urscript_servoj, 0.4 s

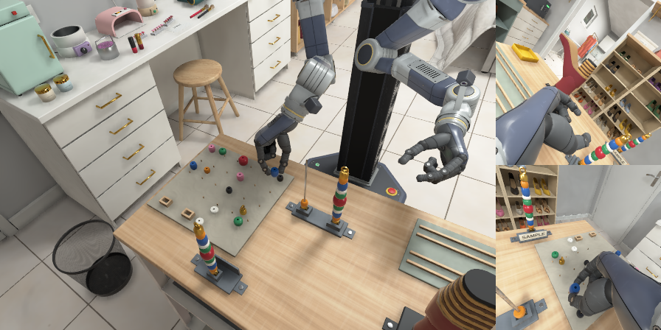R joints -53 25 29 91 -42 -82 76, 536 -54 85, 29 23 -93, 62 -79 0, 7, tips 15 30 124, 15 60 126, 6 44 65, -10 41 58, -21 41 53. L joints 90 -35 -42 118 57 -54 0, 473 235 174, 78 -60 -18, -61 -79 0, 21, tips 16 -21 125, 15 -72 125, 7 -44 74, -10 -40 66, -22 -39 60. Torso joints 556. Base. Camera 992 237 652, -55 -45 -71, -55 83 -9
servoj([-0.9171, 0.4411, 0.4979, 1.5868, -0.7391, -1.4337, 1.3352]) # right
rq_move(237) # right
set_thumb([0.015, 0.030, 0.124]) # right
set_index([0.015, 0.060, 0.126]) # right
set_middle([0.006, 0.044, 0.065]) # right
set_ring([-0.010, 0.041, 0.058]) # right
set_little([-0.021, 0.041, 0.053]) # right
servoj([1.5631, -0.6154, -0.7311, 2.0520, 1.0018, -0.9359, -0.0041]) # left
rq_move(198) # left
set_thumb([0.016, -0.021, 0.125]) # left
set_index([0.015, -0.072, 0.125]) # left
set_middle([0.007, -0.044, 0.074]) # left
set_ring([-0.010, -0.040, 0.066]) # left
set_little([-0.022, -0.039, 0.060]) # left
set_torso([0.556])
set_base([0.000, 0.000, 0.0000])

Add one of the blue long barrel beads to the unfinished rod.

servoj([-0.8651, 0.6009, 0.4426, 1.6758, -0.6246, -1.5332, 0.9752]) # right
rq_move(255) # right
set_thumb([0.016, 0.038, 0.122]) # right
set_index([0.017, 0.053, 0.123]) # right
set_middle([0.006, 0.045, 0.065]) # right
set_ring([-0.011, 0.042, 0.058]) # right
set_little([-0.021, 0.041, 0.052]) # right
servoj([1.5635, -0.6153, -0.7317, 2.0527, 0.9995, -0.9363, -0.0018]) # left
set_index([0.015, -0.071, 0.125]) # left
set_middle([0.007, -0.044, 0.073]) # left
set_little([-0.021, -0.039, 0.060]) # left
set_base([0.000, 0.000, 0.0002])
